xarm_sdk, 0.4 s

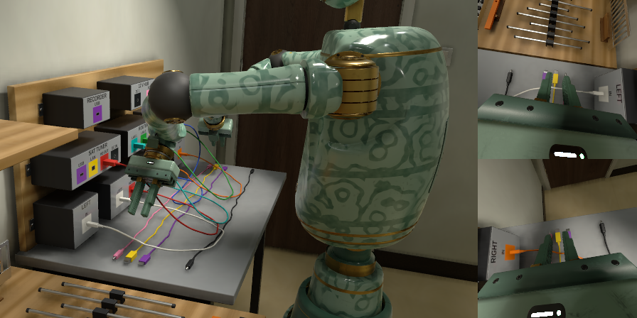R 472 -426 107, 5 -67 -74, -100 -7 0, 21. L 481 217 109, 5 67 -74, 100 -8 -1, 21. Base. Camera 82 1110 531, 19 -94 -29, -97 -22 7
right.set_servo_cartesian([472.1, -425.8, 107.4, -179.8, -42.6, -86.0])
right.set_gripper_position(160)
left.set_servo_cartesian([480.8, 216.7, 108.8, -179.0, -42.3, 84.7])
left.set_gripper_position(160)
base.move(0.0, 0.0, 0.0)

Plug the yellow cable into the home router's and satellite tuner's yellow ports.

right.set_servo_cartesian([478.9, -414.9, 80.1, -179.4, -42.2, -90.5])
left.set_servo_cartesian([487.3, 205.0, 81.1, -179.5, -42.0, 89.4])
